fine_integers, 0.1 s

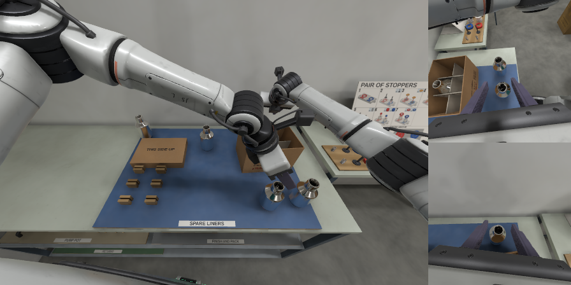R 769 -144 958, 67 -2 -74, -3 -100 0, 66. L 405 -152 980, 15 -56 -82, -97 -24 -1, 66. Base. Head 9 45. Camera 150 13 1333, 70 11 -71, 15 -99 0
76920,-14356,95792,29246,-373,11204,6648,40545,-15177,98035,21189,-16555,6791,6567,0,0,0,1536,7870

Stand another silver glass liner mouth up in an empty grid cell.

76935,-14406,95872,29249,-371,11208,6648,40188,-15254,97984,21023,-16654,6692,6567,5,0,1,1530,7867
